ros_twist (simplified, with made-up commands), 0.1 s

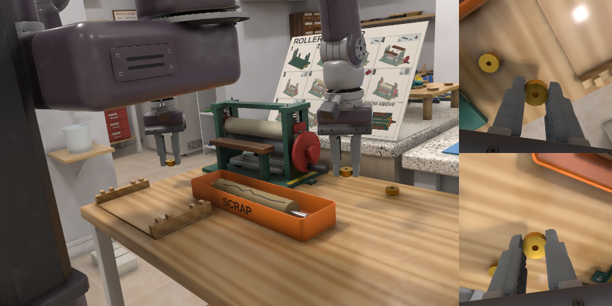R 394 -226 80, 1 0 -100, -31 95 0, 24. L 332 209 72, 0 0 -100, -62 79 0, 26. Base. Camera -287 -520 324, 73 63 -26, 63 -77 -10

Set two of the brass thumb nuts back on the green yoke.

right_twist: {linear: {x: 0.027, y: 0.037, z: 0.203}, angular: {x: 0.00, y: 0.00, z: 1.92}}
right_gripper: {position: 0.000}
left_twist: {linear: {x: 0.085, y: -0.010, z: 0.196}, angular: {x: 0.04, y: 0.02, z: 1.57}}
left_gripper: {position: 0.000}
cmd_vel: {linear: {x: 0.000, y: 0.000}, angular: {z: 0.00}}
